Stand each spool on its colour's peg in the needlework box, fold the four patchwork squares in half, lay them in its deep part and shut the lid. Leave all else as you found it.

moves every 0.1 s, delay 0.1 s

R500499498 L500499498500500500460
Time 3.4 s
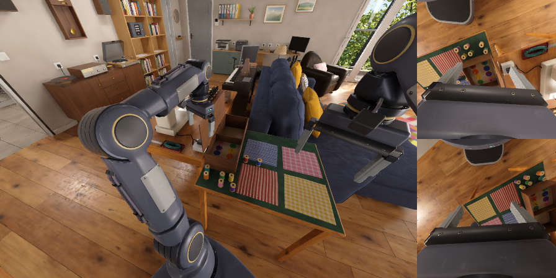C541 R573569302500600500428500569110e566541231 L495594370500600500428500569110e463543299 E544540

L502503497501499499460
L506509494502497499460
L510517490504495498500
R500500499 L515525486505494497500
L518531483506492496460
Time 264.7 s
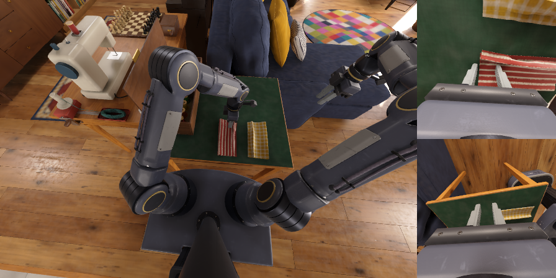C565 R626624353480598504482500402026e603552283 L533667350500600497491497400041e485558316 E506564

hold
L499505498
L499505497
L499505495
L499505493
L498504492
L498505491
L498505491
L498505491500500501500
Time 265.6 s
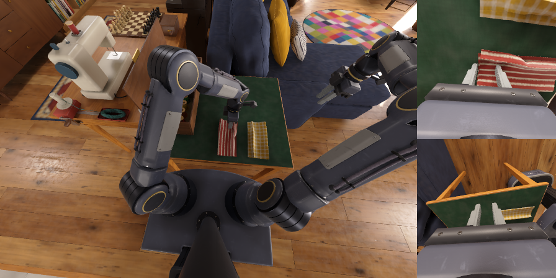C565 R626624353480598504482500402026e602552282 L533667349500600498491498400041e485557315 E506564

L498505492
L498505492
L498505493
hold
hold
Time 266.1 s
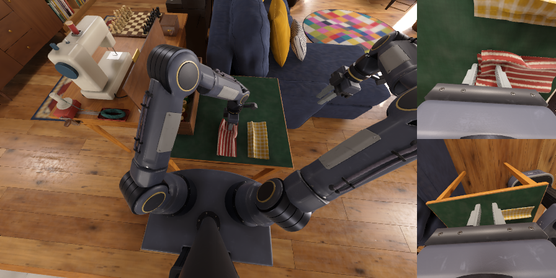C565 R626624353480598504482500402026e602552283 L533667347500600498491498400041e485556314 E506564

hold
L498505496500500500493
L498504495
L498504494
L498504497500500500493
L498504497
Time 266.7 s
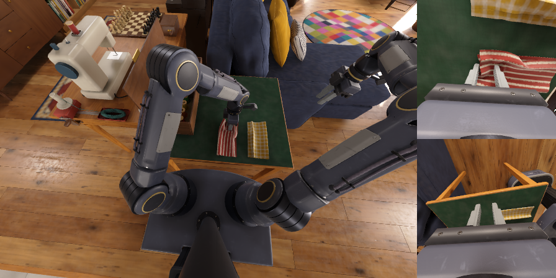C565 R626624353480598504482500402026e602552283 L533667345500600497491497400028e485556314 E506564

L499504499501500500493
hold
L499505500501500500493
hold
L498504501501500500494
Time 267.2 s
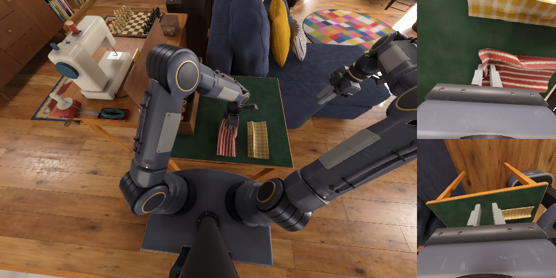C565 R626624353480598504482500402026e603552283 L533667345500600497491497400015e485556313 E506564

hold
L498504502501500500497
hold
L498504502501500500497
hold
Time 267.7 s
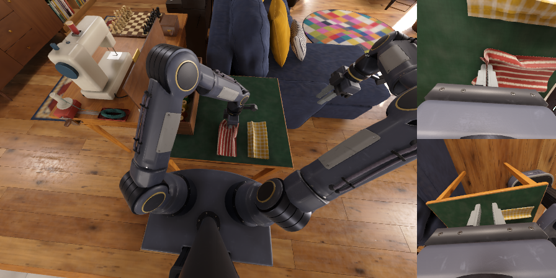C565 R626624353480598504482500402026e602552283 L533667345500600497491497400002e485556313 E506564

hold
L498501502501500500504
L498497501
L499492499
L499487497501500500500
L499483496
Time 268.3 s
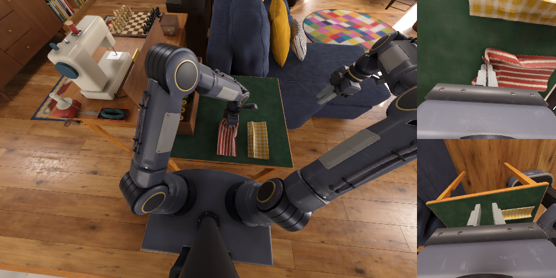C565 R626624353480598504482500402026e602552282 L533665345500600498491498400002e484555312 E506564

L499482496501500500500
L500483497501500500500
L499484498
L499486498501499500500
L499488497
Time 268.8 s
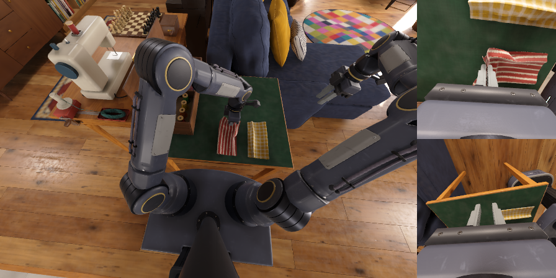C565 R626624353480598504482500402026e602552282 L533657344500600499491499400002e482550308 E506564

L499492497501500500500
L499494499
L499496499
hold
hold
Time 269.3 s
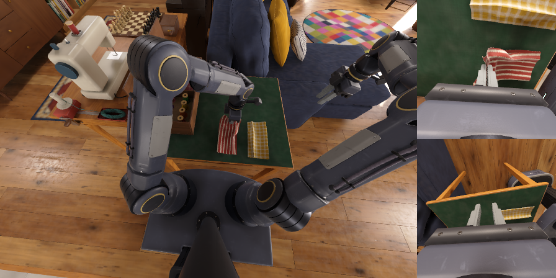C565 R626624353480598504482500402026e602552282 L533653343500600501491501400002e481548306 E506564

hold
hold
hold
L499500500
hold
hold
L499500499
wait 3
L499492498501500499500
L498483497502500499500
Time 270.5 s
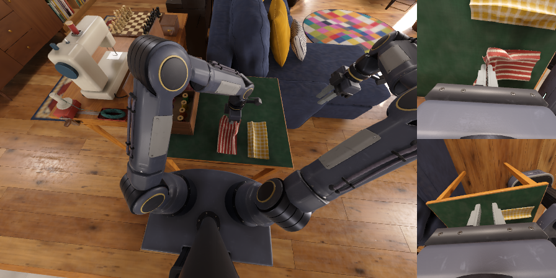C565 R626624353480598504482500402026e602552282 L532653343500600501491500400002e481548306 E506564

L498472495503500500500
L497465494503500500500
L496459495503500499500
L494455496504500499500
L492453500504500500500
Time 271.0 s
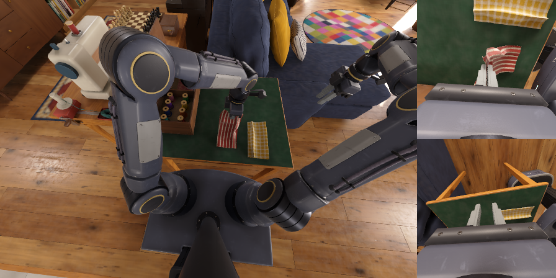C565 R626624353480598504482500402026e602552282 L531637341501600506491506401002e475542299 E506564

L490455504505500500500e481489487
L487456510506500500500
L485457515507500499500
L484459518507500499500
L482459521507500500500
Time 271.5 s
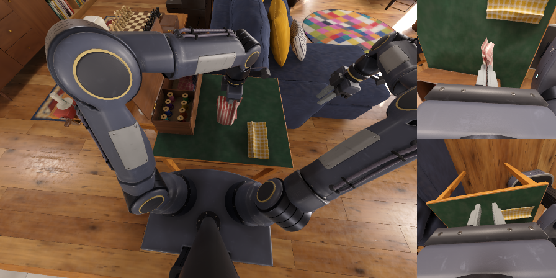C565 R626625353480598504482500402026e603552283 L526614345502599516491516402002e465536291 E506564

L480460522507500500500
L480461522507500500500
L479463522508500499500
L477465524508500499500
L473470525507500500500
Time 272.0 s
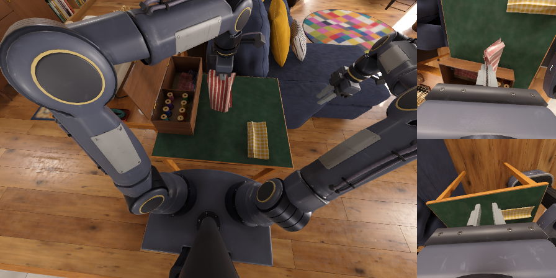C565 R626625353480598504482500402026e603552283 L516594357503596528492529405002e458534287 E506564

L469474526506500500500
L466480526505500499500
L463485527504500499500
L462491527503500500500
L461495528
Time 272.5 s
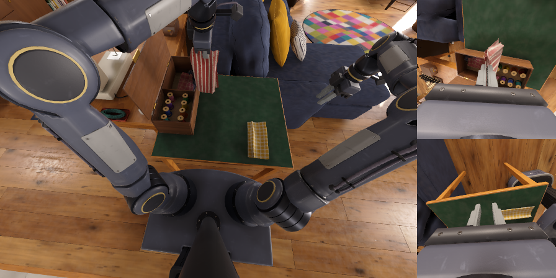C565 R627625353480598504482500402026e603552283 L500584371504593537492537407002e452534286 E506564

L460498527502500500500
L460499526503500500500
L460499526503500500500
L460502526503500500500
L464513523
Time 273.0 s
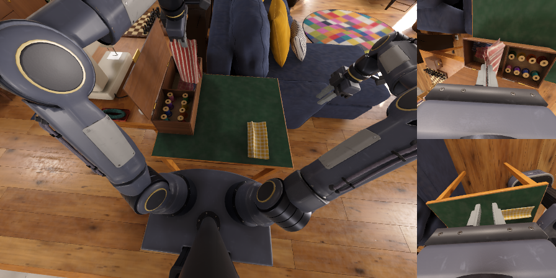C565 R627625353480598504482500402026e603552283 L479583386504592540492540409002e447535290 E506564

L470523518
L480533511
L490538503499499500500
L497537498498499500500
L499532497
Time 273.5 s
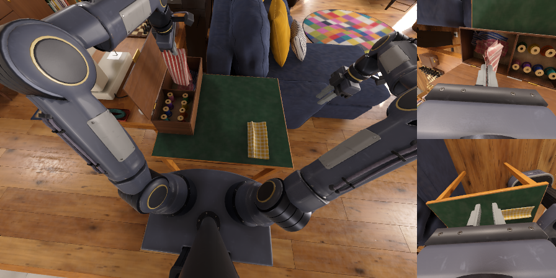C565 R627625353480598504482500402026e603552282 L469598392503592540492540409002e444537293 E506564

L499526497499500500500
L499522497499500500500
L499516498
L499512499
L499506499
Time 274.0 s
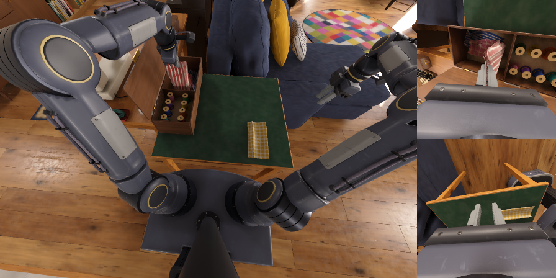C565 R627625353480598504482500402026e603552282 L469610391503592538492538408002e444538295 E506564

hold
hold
hold
hold
hold
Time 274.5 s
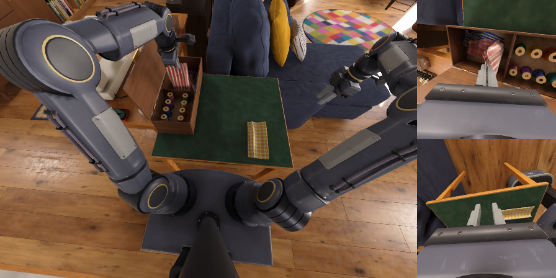C565 R627625353480598504482500402026e603552282 L469611391503592538492538408002e444538296 E506564

L500498499
hold
hold
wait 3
L499504499
L499509499499501500500
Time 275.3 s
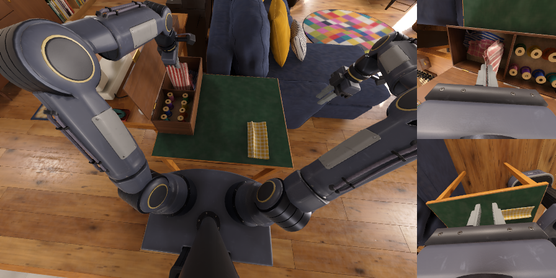C565 R627625353480598504482500402026e603552282 L469611391503592538492538408002e444538296 E506564

L499516499
L500520501
L501522506499500500500
L501521513
L501520518499500500500
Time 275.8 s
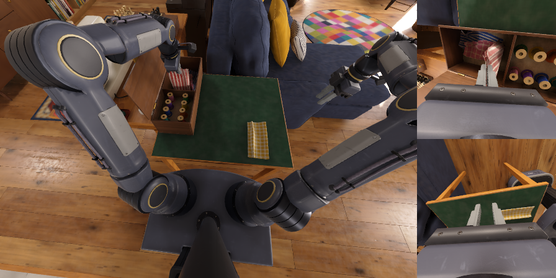C565 R627624353480598504482500402026e603552283 L469620393503593536491536407002e446540299 E506564

L502519519499500500500
L502520519
L502519519499500500500
L502519519
L501519519499500500500e503520523
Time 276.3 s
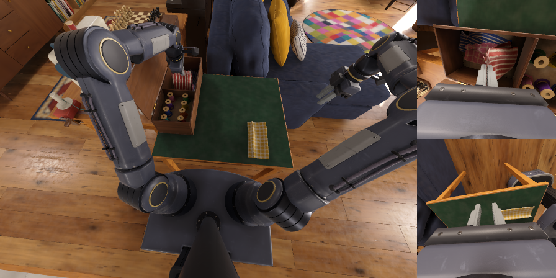C565 R627625353480598504482500402026e603552282 L470631404503594534491534406002e450547311 E506564

L501519519
L501519519499500500500
L502519520
L502519519499500500500
L502519519
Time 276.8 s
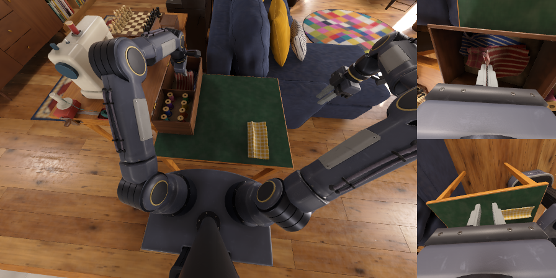C565 R627624353480598504482500402026e603552282 L471641414503595532491532406002e452558322 E506564

L502518520499500500500
L501519520
L502519520
L502517519500500500500
L501516517499500500500
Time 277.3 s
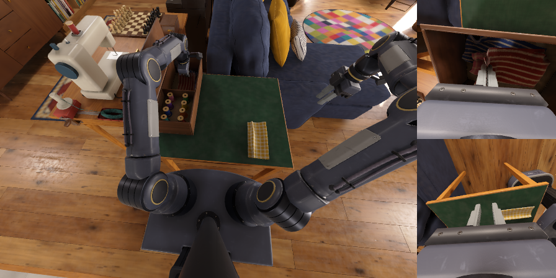C565 R627624353480598504482500402026e603552282 L473651424503595530491530405002e456571332 E506564

L501514515
L501511512
L500508509500500500500
L499505506
L500503502
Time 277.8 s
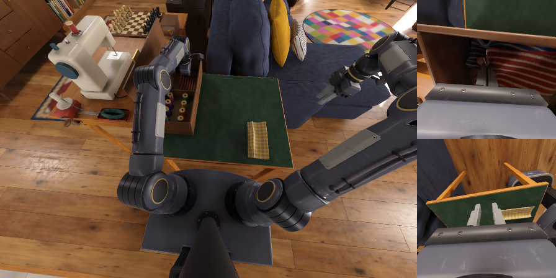C565 R627624353480598504482500402026e603552282 L473657431503596529491529405002e459585338 E506564

L500500500
hold
hold
hold
L499499500500500500522
L499499502
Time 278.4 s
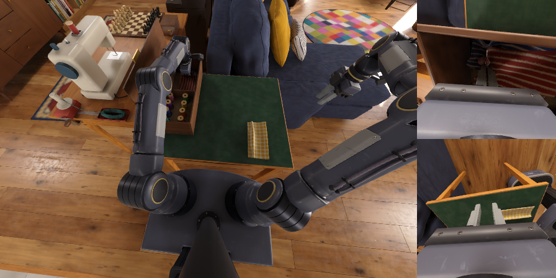C565 R627624353480598504482500402026e603552282 L473658432503596529491529405002e459587339 E506564

L499499504500499500500
L499499504
L499499503
L499498502
L500499501
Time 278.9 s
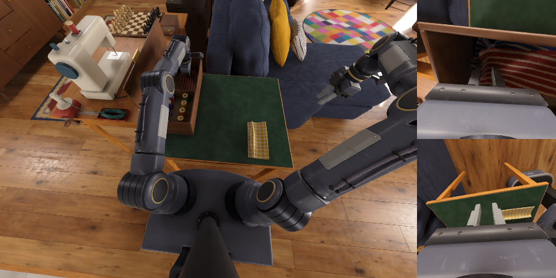C565 R627624353480598504482500402026e603552282 L473657434502596529492529405024e460591340 E506564

hold
hold
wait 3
L499499498
hold
hold
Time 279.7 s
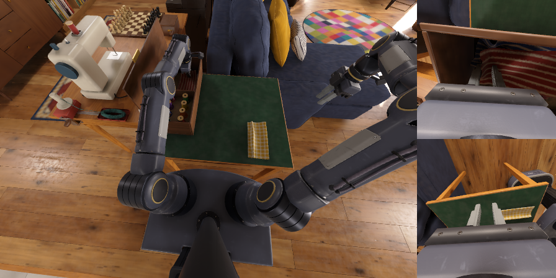C565 R627624353480598504482500402026e603552282 L473657435502596529492529405024e461593340 E506564

hold
L499494499501500500500
L499489500
L499483500502501500500
L499480500502501499500
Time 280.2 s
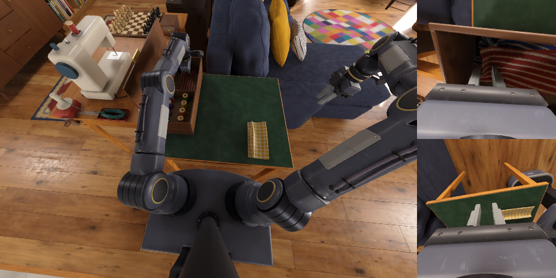C565 R627624353480598504482500402026e603552282 L473654435502596530492530405024e461591340 E506564

L499475497503500499500
L498473494
L497474489501500500500
L496477486
L497477484
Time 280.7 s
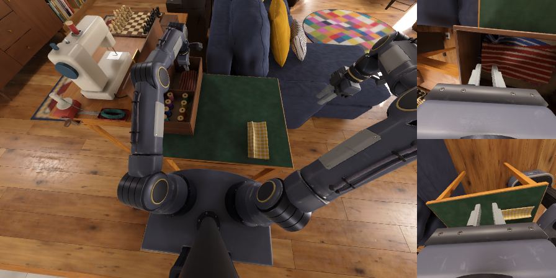C565 R627624353480598504482500402026e603552282 L473643432503594533491533406024e459581337 E506564

L497478485
L497482487
L497485489
L499489492
L499491494
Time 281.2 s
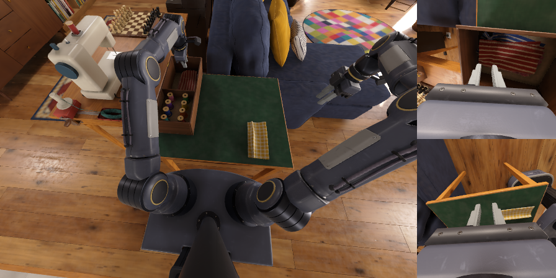C565 R627624353480598504482500402026e603552282 L472633426503594533491533406024e456569331 E506564

L499496496
hold
hold
hold
L504496493500500500517
L509492486
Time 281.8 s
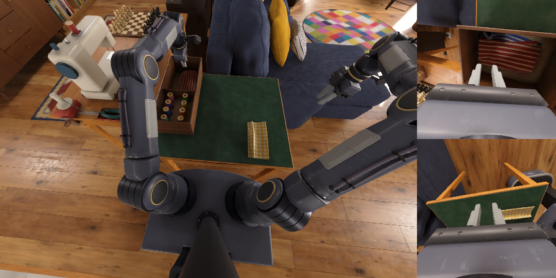C565 R627624353480598504482500402026e603552282 L472632425503595532491533406024e456567329 E506564

L517488478499500500500
L523488473497500500500
L529492468496500501500
L534496464495500501500
L537500462495500500500
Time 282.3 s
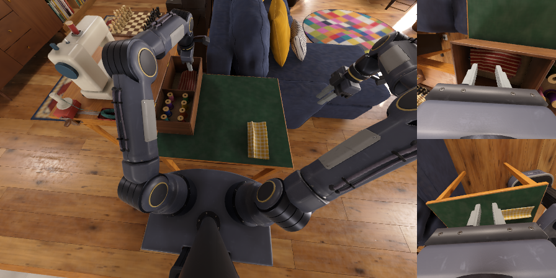C565 R627624353480598504482500402026e603552282 L483628413502596529491529405041e459558322 E506564

L536501464495500500500
L537502463495500500500e512491489
L536501464495500501500
L536502464495500500500
L537502464495500500500
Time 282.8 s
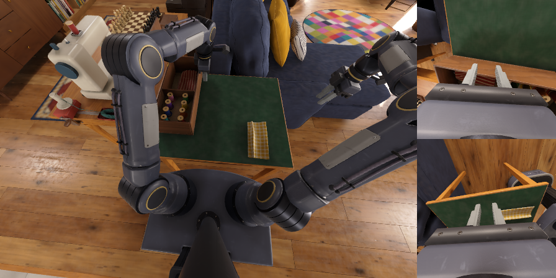C565 R627624353480598504483500402026e603552282 L502628394501598521491521403041e465551315 E506564

L537502464494500500500
L537504464494500501500
L537507466495500500500
L538509467496500500500
L538511470496500500500
